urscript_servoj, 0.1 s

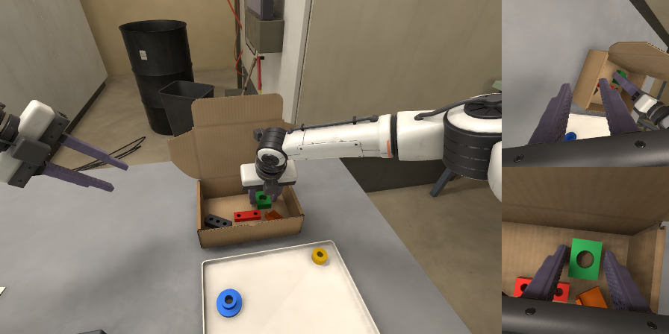R joints 91 22 -114 77 77 -57 65, 615 -132 20, 34 -1 -94, -3 -100 0, 54. L joints 102 56 -102 90 121 -58 60, 562 199 207, 25 -56 -79, 49 -63 60, 40. Torso joints 355. Base. Head -10 40. Camera 154 -15 534, 76 -13 -64, -17 -98 0
servoj([1.5912, 0.3797, -1.9925, 1.3396, 1.3476, -0.9990, 1.1261]) # right
rq_move(148) # right
servoj([1.7852, 0.9859, -1.7732, 1.5669, 2.1046, -1.0126, 1.0506]) # left
rq_move(175) # left
set_torso([0.355])
set_base([0.000, 0.000, 0.0000])
set_head([-0.1752, 0.6964])

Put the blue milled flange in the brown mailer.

servoj([1.5975, 0.3819, -1.9885, 1.3425, 1.3520, -1.0056, 1.1227]) # right
set_base([0.000, 0.000, -0.0001])
set_head([-0.1737, 0.6948])
